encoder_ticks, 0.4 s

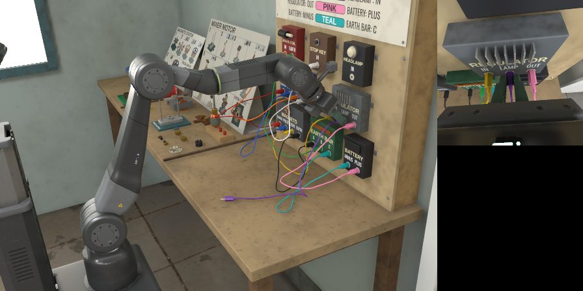R joints 5 32 54 5 50 -7, 753 -115 1040, 69 0 -72, 1 -100 0, 13. Torso joints 261. Base. Camera -46 -1096 1541, 36 83 -42, 91 -42 -6
2109,2411,2666,2104,2619,1965,13,261,0,0,2048

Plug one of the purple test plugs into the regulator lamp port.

2109,2411,2674,2112,2587,1960,0,261,0,0,2048
